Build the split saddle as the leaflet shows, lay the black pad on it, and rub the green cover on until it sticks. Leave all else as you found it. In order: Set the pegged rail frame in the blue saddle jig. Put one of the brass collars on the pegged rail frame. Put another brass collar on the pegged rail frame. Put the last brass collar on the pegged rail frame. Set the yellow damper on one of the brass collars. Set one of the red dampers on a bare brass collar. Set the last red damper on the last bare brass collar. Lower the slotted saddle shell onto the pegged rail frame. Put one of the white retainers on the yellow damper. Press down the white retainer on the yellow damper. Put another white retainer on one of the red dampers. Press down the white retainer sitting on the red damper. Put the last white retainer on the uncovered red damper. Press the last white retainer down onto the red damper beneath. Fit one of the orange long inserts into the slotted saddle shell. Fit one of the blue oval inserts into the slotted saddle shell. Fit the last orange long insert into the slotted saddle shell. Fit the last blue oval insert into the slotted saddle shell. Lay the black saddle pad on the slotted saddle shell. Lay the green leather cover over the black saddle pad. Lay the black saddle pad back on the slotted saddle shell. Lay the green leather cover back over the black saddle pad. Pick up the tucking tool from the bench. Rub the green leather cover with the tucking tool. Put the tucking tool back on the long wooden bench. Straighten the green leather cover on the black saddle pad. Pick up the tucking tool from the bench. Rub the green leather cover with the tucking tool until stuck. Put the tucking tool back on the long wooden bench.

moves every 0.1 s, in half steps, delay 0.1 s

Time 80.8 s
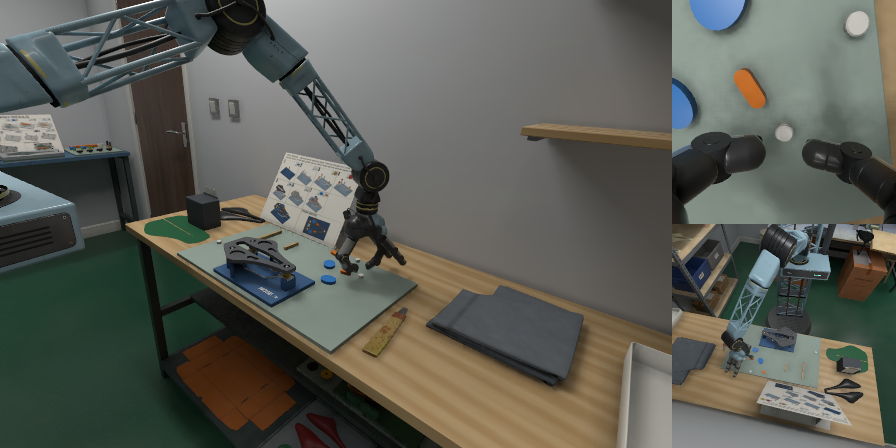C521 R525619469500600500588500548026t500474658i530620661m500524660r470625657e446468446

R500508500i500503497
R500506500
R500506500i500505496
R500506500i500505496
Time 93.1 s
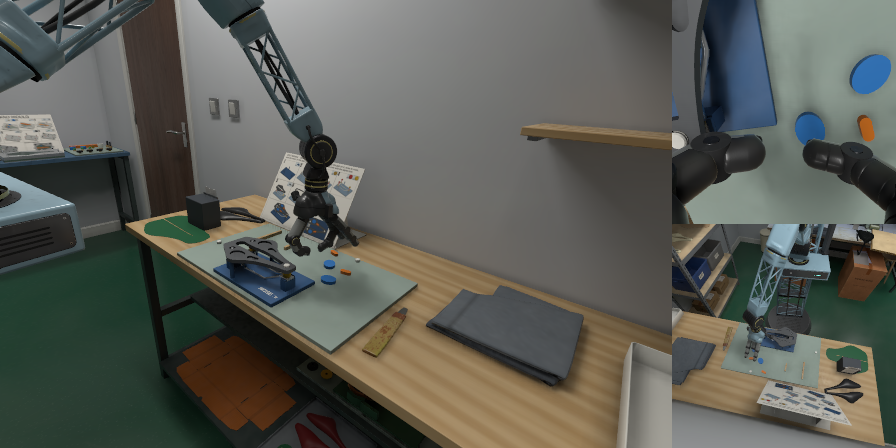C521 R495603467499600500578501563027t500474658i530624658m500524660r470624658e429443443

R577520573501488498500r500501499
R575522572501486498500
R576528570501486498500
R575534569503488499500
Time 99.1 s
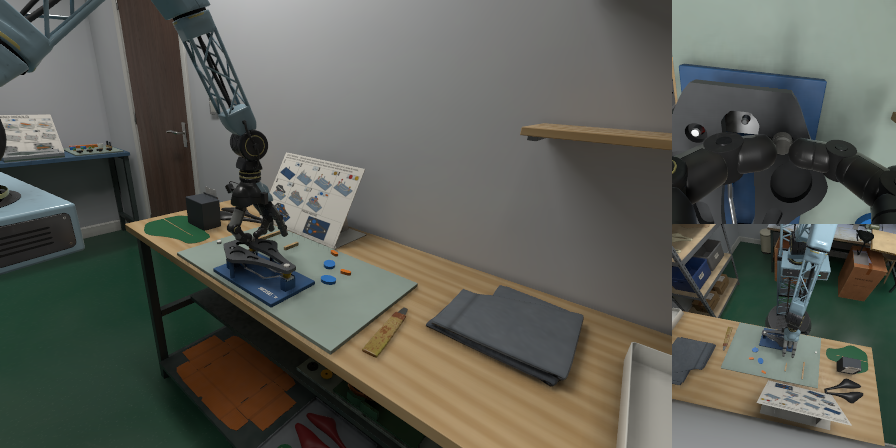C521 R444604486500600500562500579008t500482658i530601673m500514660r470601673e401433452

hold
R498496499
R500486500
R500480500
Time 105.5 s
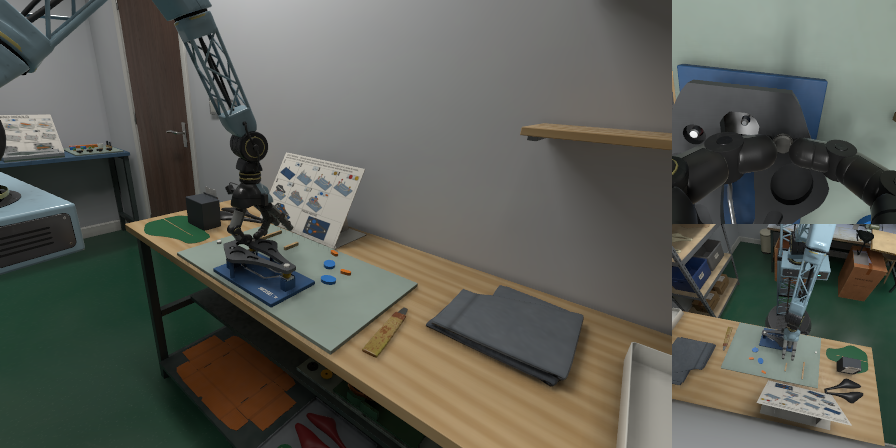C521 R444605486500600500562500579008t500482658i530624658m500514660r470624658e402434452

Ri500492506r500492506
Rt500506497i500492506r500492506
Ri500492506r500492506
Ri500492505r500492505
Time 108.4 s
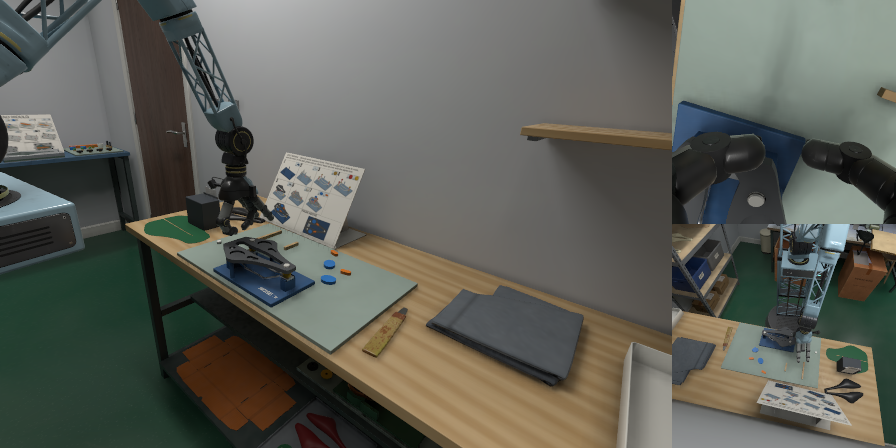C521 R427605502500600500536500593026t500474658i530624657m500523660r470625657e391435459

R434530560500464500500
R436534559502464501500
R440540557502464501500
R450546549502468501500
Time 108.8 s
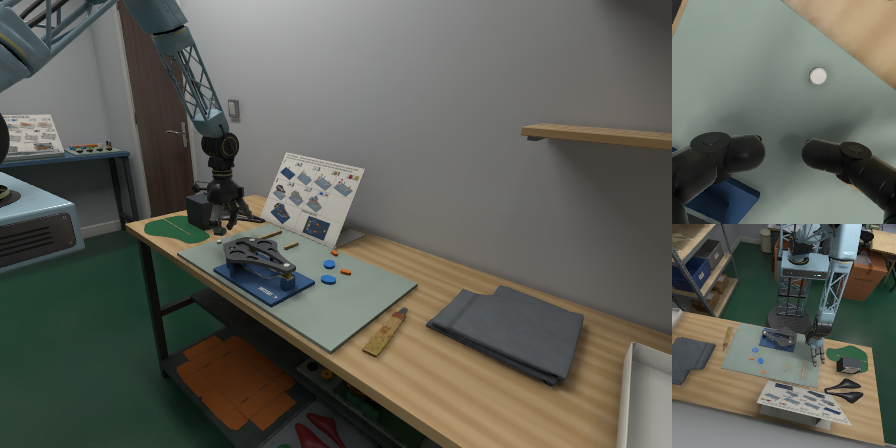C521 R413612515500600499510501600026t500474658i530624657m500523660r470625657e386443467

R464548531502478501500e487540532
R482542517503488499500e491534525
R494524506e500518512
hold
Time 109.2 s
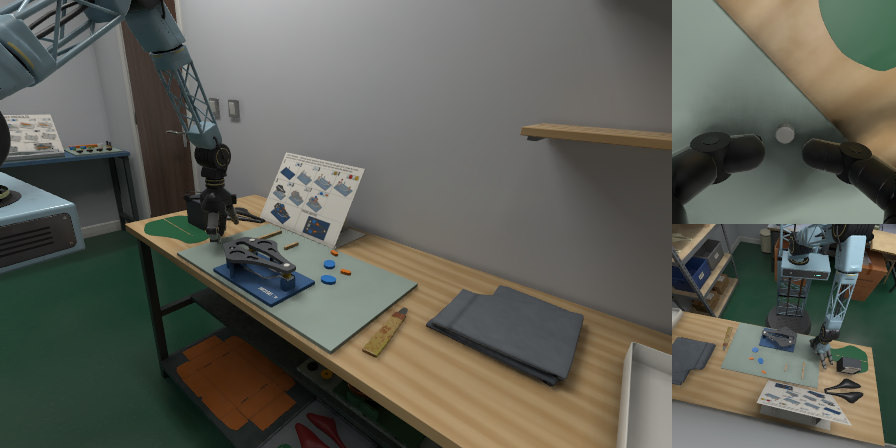C521 R407621521500600500495500600026t500474658i530624657m500523660r470625657e384450472

R501498498500500500500
hold
hold
R500506500t500502500m500499500
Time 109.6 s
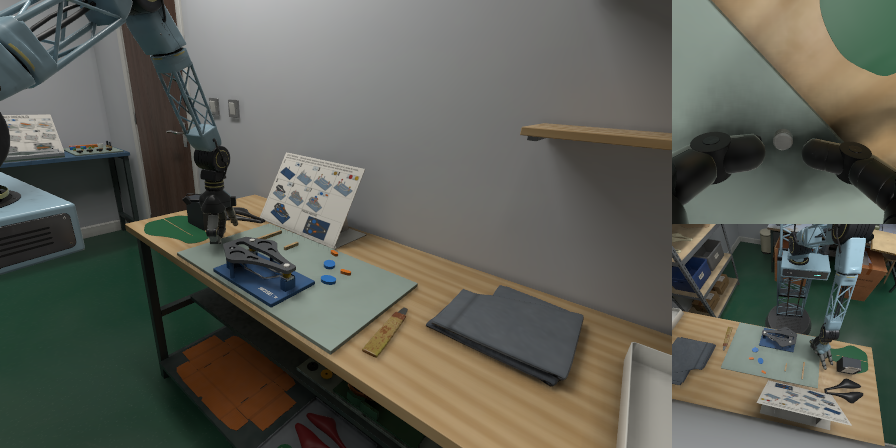C521 R407621521500600500495500600026t500474658i530624657m500523660r470625657e384450472

R500512500t500505500m500495500
R502510501t500505500
Rt500504500m500495500
Rt500503500m500495500
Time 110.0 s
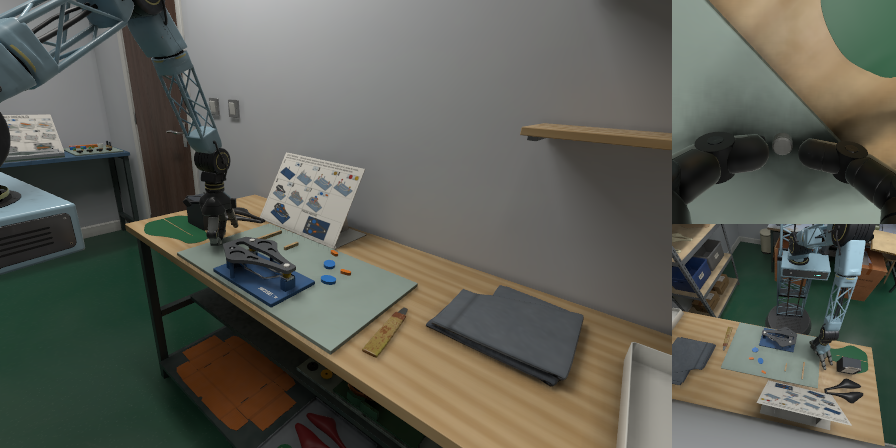C521 R407623521500600500495500600018t500478658i530624657m500519660r470625657e384451473

Rt500503500m500495500
Rt500503500m500495500
Rt500504500m500495500
Rt500504500m500495500
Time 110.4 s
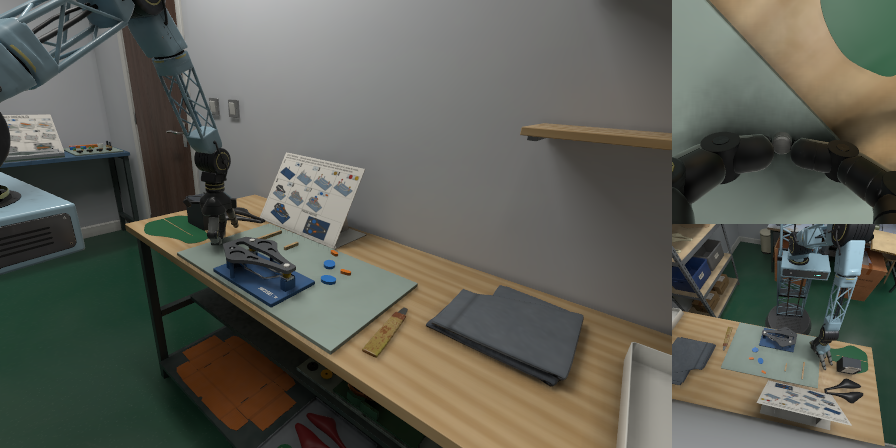C521 R407623521500600500495500600009t500481658i530624657m500514660r470625657e384451473

Rt500500499m500499500
Rt500501498i500498501m500497497r500498501
Rt500502498i500494505m500495497r500494505
Rt500504498i500493506r500492507
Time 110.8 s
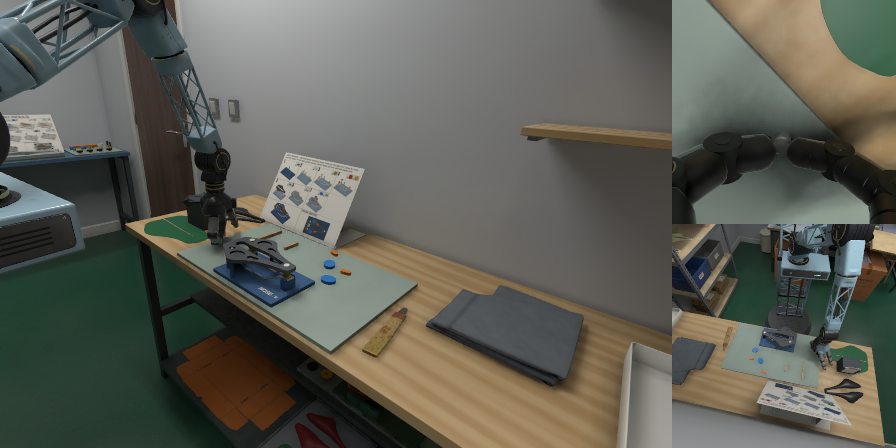C521 R407623521500600500495500600008t500481658i530622659m500512660r470622660e384451473

R500498500i500492506r500494505
R501486498i500492506r500496503
R502470494i500492506
R511458479500498500500i500492505r500497502
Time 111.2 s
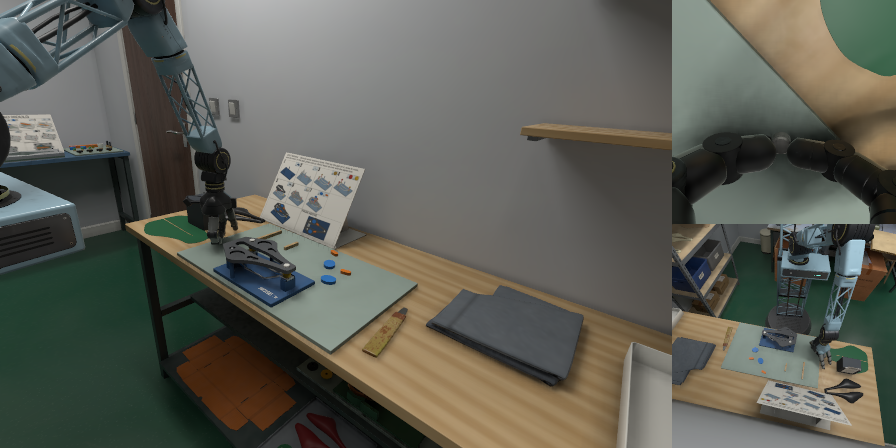C521 R407621521500600500495500600007t500482658i530613666m500512660r470613667e384449471

R522452457500494500500
R534452436500490500500i500496502r500498501
R540452421499490502500i500495503r500497502
R545456415499488502500i500494503r500497502
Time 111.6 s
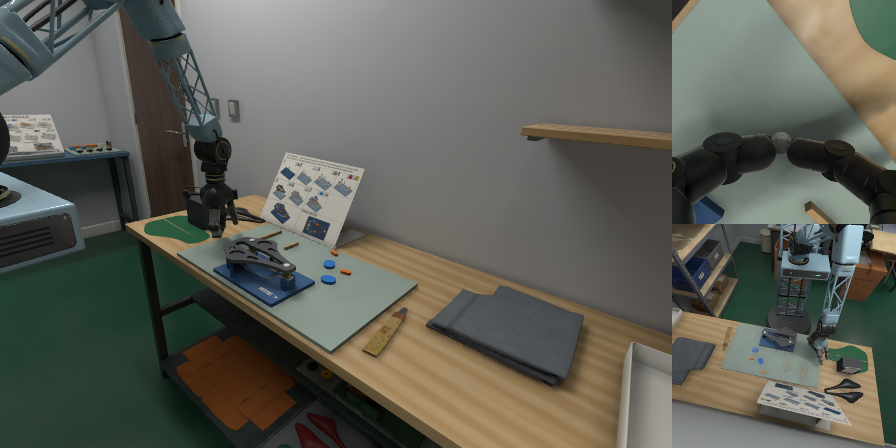C521 R412611511501600500490500599007t500482658i530606671m500512660r470610669e389437461

R550458411499488502500r500496502
R549462408499488502500
R548466410500488500500
R546472413498490499500r500496502
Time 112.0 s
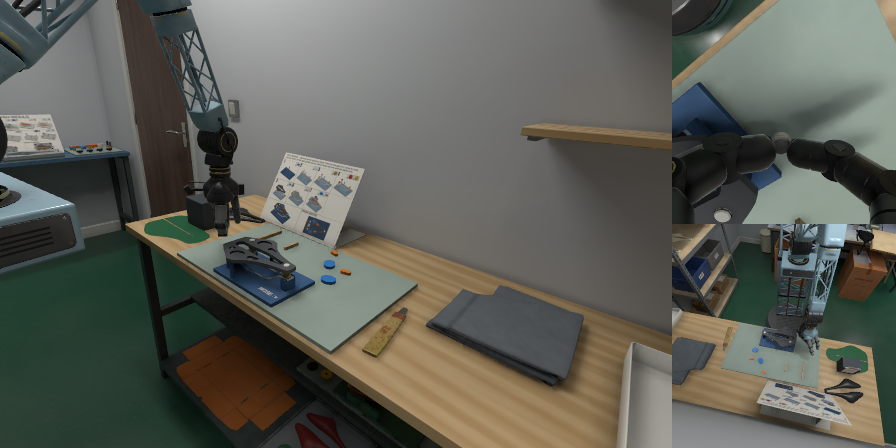C521 R422602491500600501481499598007t500482658i530600674m500512660r470606671e399427447

R543478421497492501500
R535490437497492501500r500495502
R526500452
R513502473
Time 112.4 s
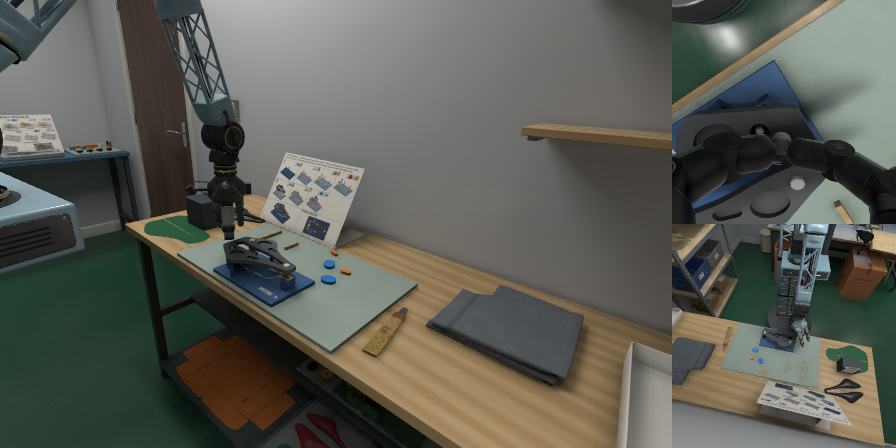C521 R431599476500600500474500597007t500482658i530600674m500512660r470601673e405423438

R504500490500500500500
hold
hold
R501510503
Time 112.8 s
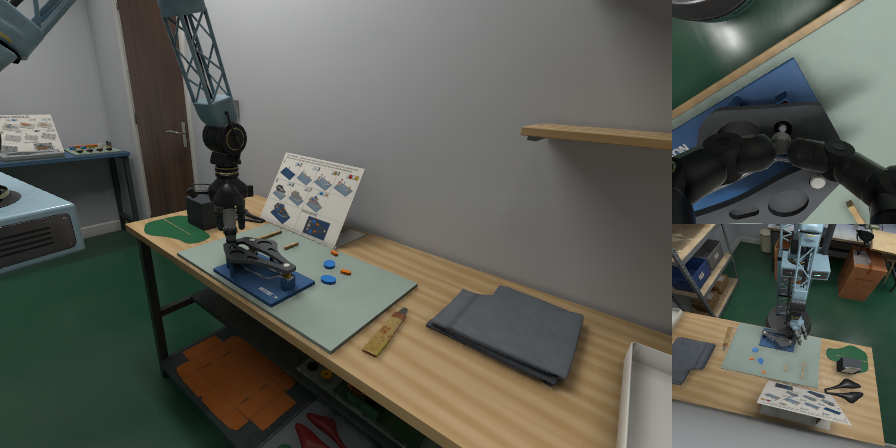C521 R432599473500600500474500597007t500482658i530600674m500512660r470600673e406423437

R501518503
R502520501
R500516500
R498512499
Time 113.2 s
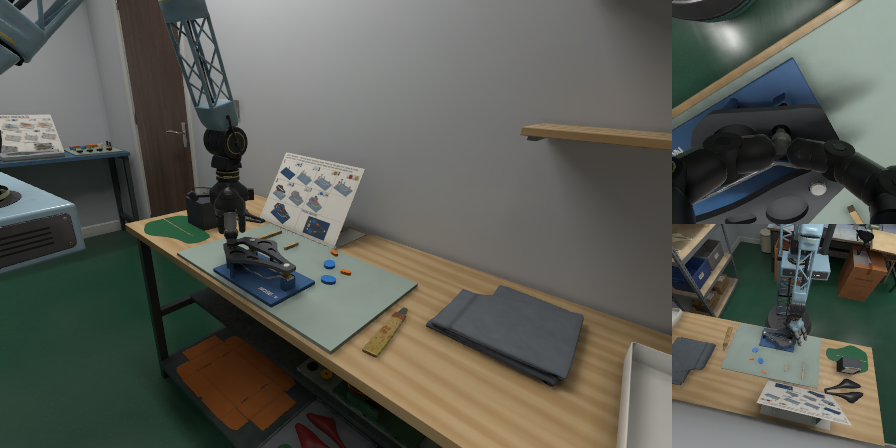C521 R432602474500600500474500597007t500482658i530600674m500512660r470600673e408426440

R500510500
R500510500
R500510500
hold
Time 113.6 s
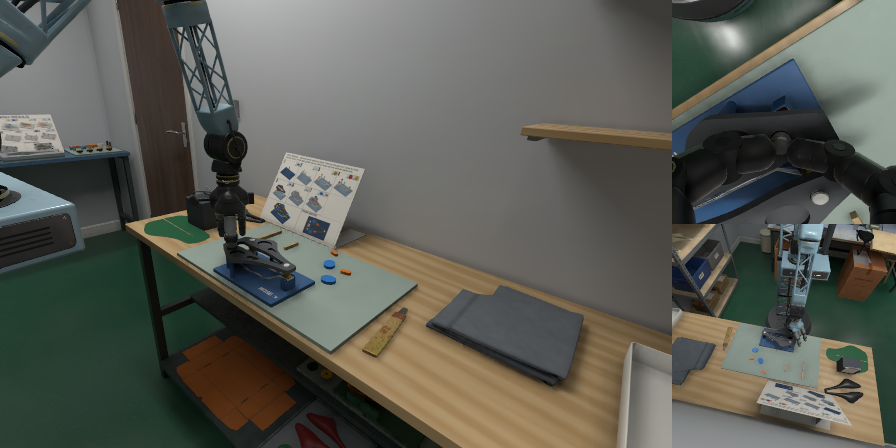C521 R432605474500600500474500597007t500482658i530600674m500512660r470600673e409427441

hold
hold
Rt500502499m500496498
Rt500501500m500499500
Rt500499500m500501500
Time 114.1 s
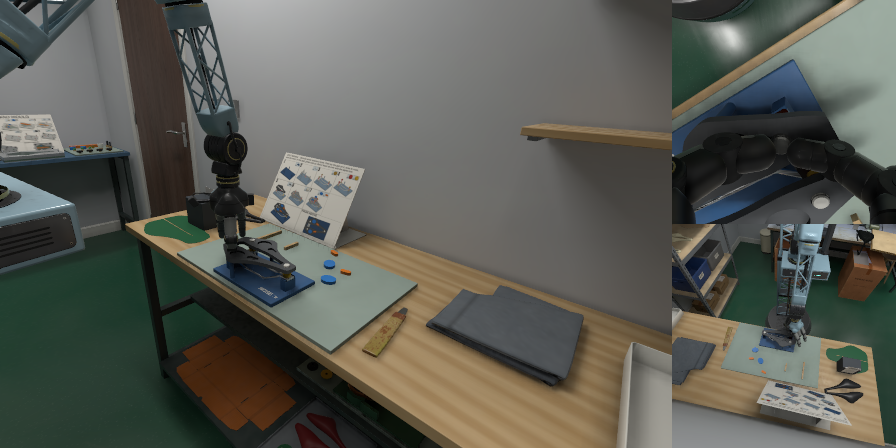C521 R432605474500600500474500597007t500482658i530600674m500512660r470600673e409427441

hold
Rt500498500m500502500
Rt500497500i500506497m500504500r500506497
Ri500514491m500505500r500513492
Rt500499500i500516490r500515491
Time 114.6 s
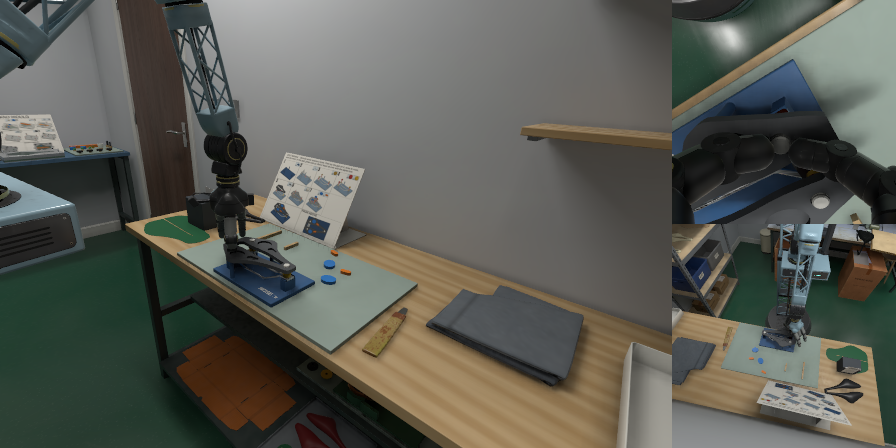C521 R432605474500600500474500597012t500479658i530603672m500515660r470603672e409427441

Ri500516489r500514491
Ri500511492r500510493
Ri500507494r500509493
Rt500501500i500504496
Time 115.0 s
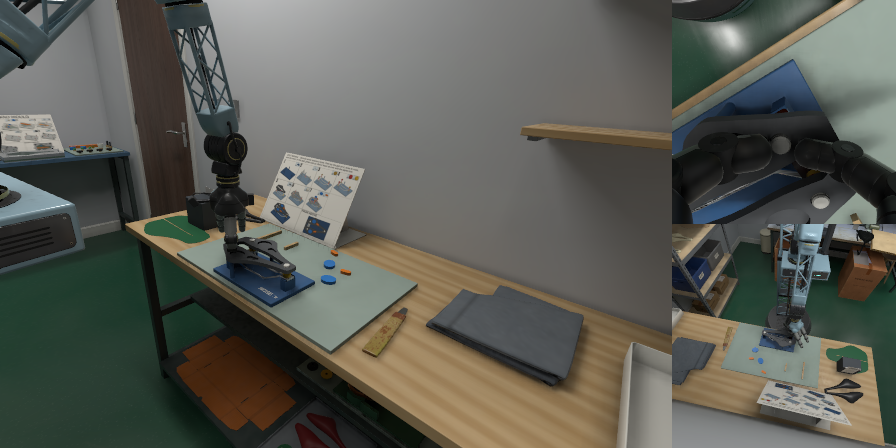C521 R432605474500600500474500597016t500479658i530621660m500518660r470619661e409427441

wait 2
Rr500501499
Ri500501500
R500498500
R501492498
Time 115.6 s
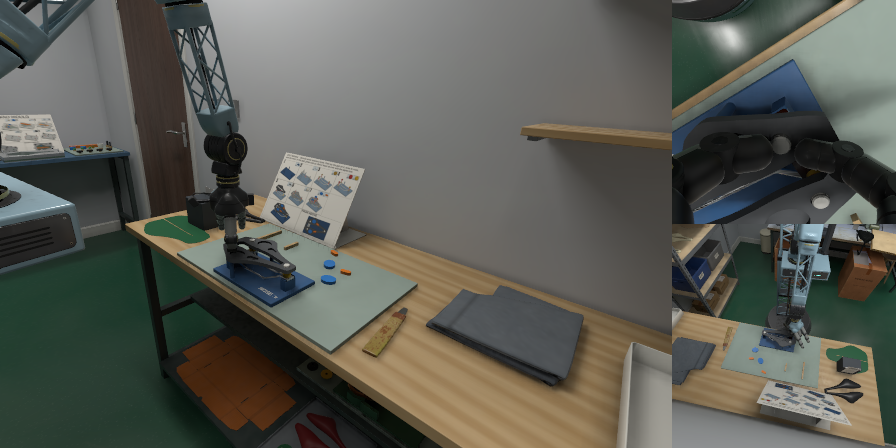C521 R432605474500600500474500597015t500480658i530625656m500518660r470624657e409427441

R502488494
R505490482
R507498474
R505510482
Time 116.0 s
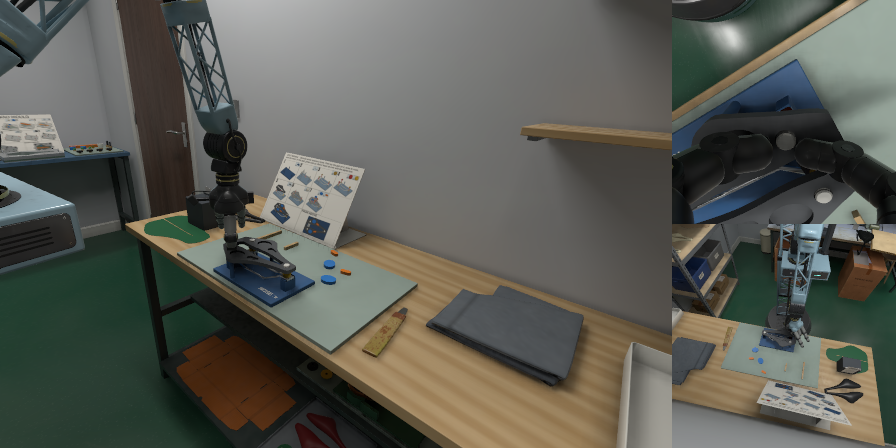C521 R432603471500600500474500597015t500480658i530625657m500518660r470625657e409425439

R503520492
R500522500
R499522497
Rm500502504
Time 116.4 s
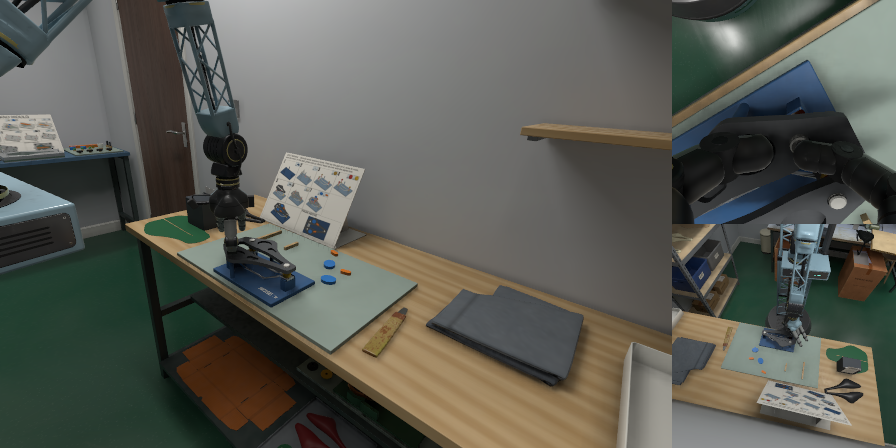C521 R433606470500600501474499597014t500480658i530625657m500517656r470625657e411427440

R500514496m500503506
R500500496t500499501
R500488500m500503507
R496488514m500504506
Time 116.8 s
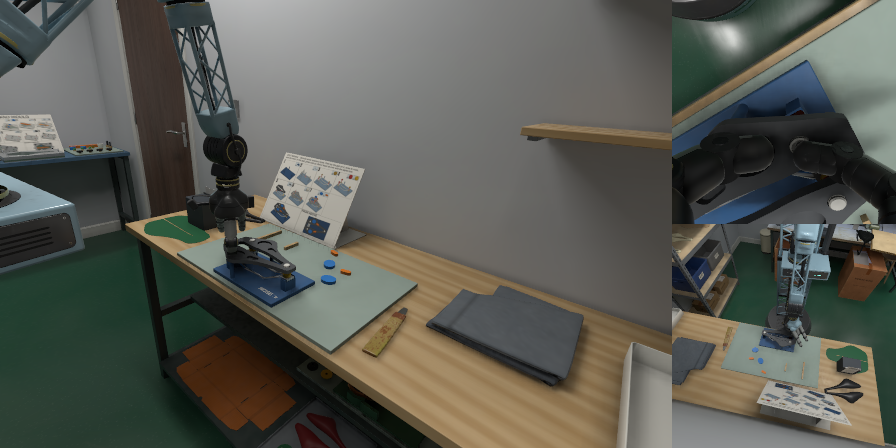C521 R433605470500600501474499597014t500480658i530625657m500517659r470625657e410426438

R493494526m500503504
R494506520m500499499
R498514506m500498497
hold
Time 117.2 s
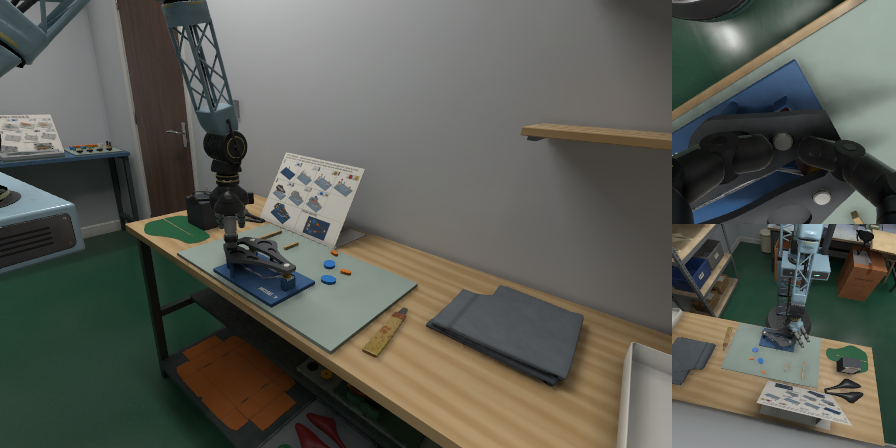C521 R432605473500600500474500597017t500479658i530625657m500520663r470625657e409427441

hold
Rm500499500
Rt500504500m500496500
Rt500505500m500495500
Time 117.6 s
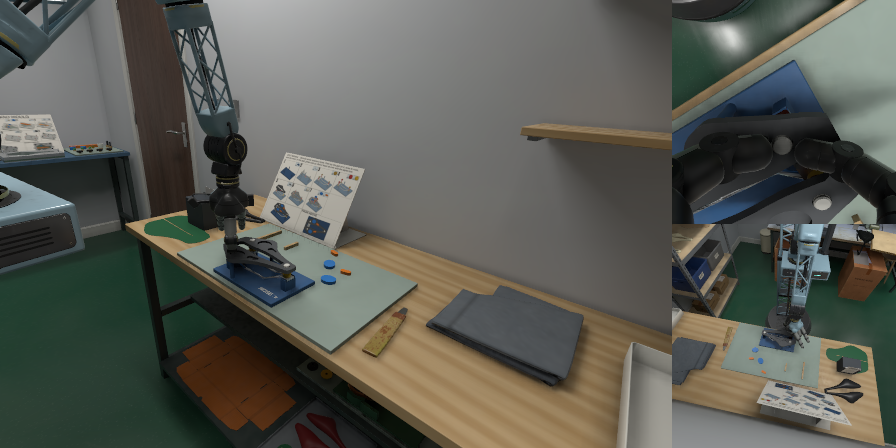C521 R432605473500600500474500597014t500480658i530625657m500517660r470625657e409427441

Rm500495500
Rt500504500m500495500
Rt500499500m500499500
Rt500501498i500499501m500496498r500498501
Rt500503497i500495504m500493496r500493506
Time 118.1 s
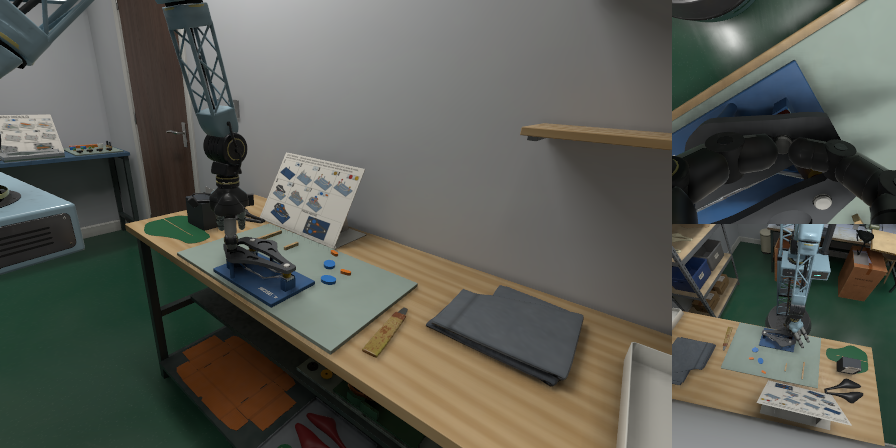C521 R432605473500600500474500597007t500482658i530625657m500513660r470624657e409427441

Rt500503498i500493506m500496497r500493506
Rt500504498i500494505m500495497r500493506
Ri500492506m500494497r500492506
Rt500505498i500492506m500493497r500492506
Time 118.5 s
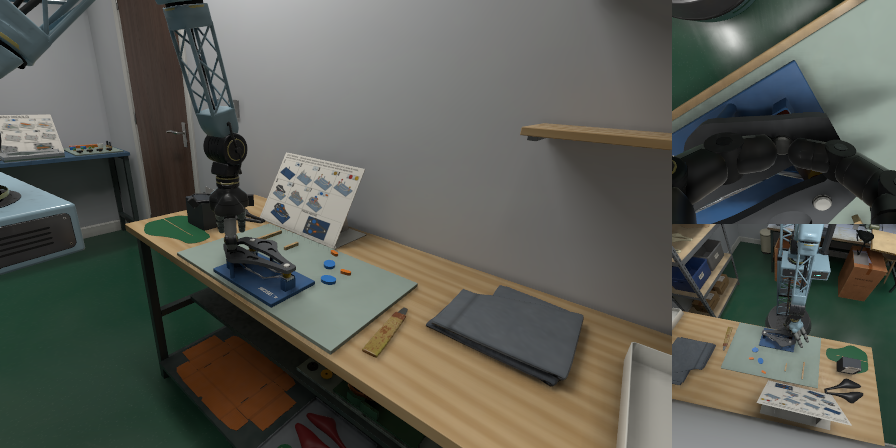C521 R432605473500600500474500597007t500482658i530617664m500513660r470615665e409427441

Ri500492506m500492496r500492505
Rt500506497i500492505r500492505
R500498500i500493504m500491495r500493504
R500494500i500495503r500492505
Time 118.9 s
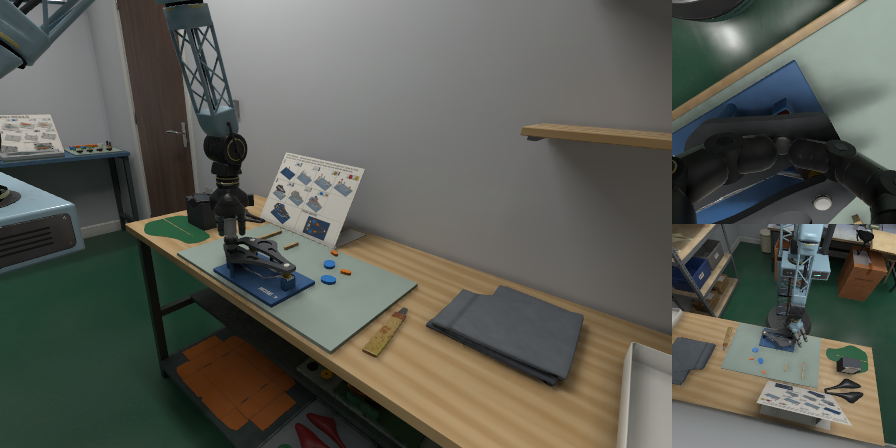C521 R432605473500600500474500597007t500483658i530606671m500513660r470606671e409427441

R500492500i500493504r500493504
hold
hold
Ri500497501r500498501
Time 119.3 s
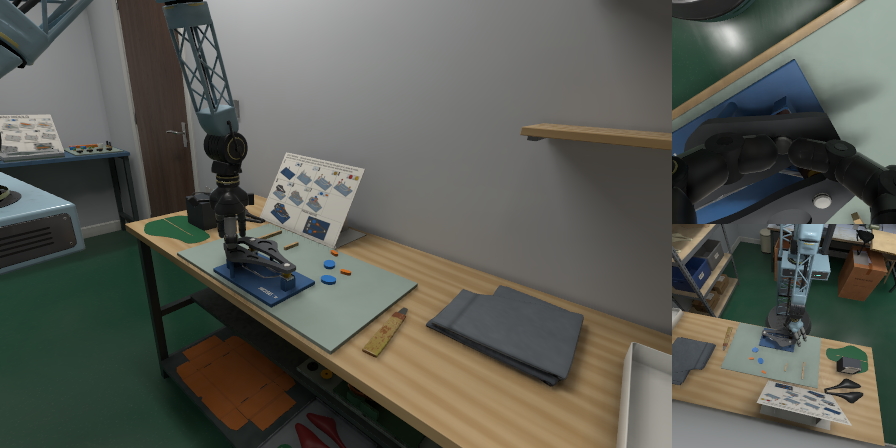C521 R432605473500600500474500597007t500483658i530600674m500513660r470599675e409427441

R500500500t500503499i500499500m500495498r500499500
R500504500t500499500i500502499m500500501r500501500
Rm500501500
R500500500
Rt500498500m500502500
